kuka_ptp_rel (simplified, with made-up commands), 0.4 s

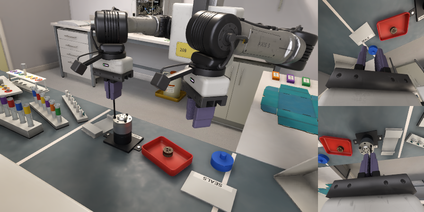R joints 95 3 -87 48 92 -95 -138, 662 -9 168, 0 0 -100, 7 -100 0, 3. L joints 95 27 -84 56 89 -99 -13, 681 247 189, 0 0 -100, -68 -73 0, 24. Torso joints 219. Base. Camera 1070 363 414, -78 -43 -46, -51 86 6

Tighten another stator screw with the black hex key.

R: PTP_REL {A1 -0.11, A2 0.03, A3 0.05, A4 0.12, A5 -0.11, A6 0.03, A7 3.04}
R: GRIP(0.0)
L: PTP_REL {A1 -0.01, A2 0.02, A3 0.00, A4 0.05, A5 0.01, A6 0.00, A7 0.03}
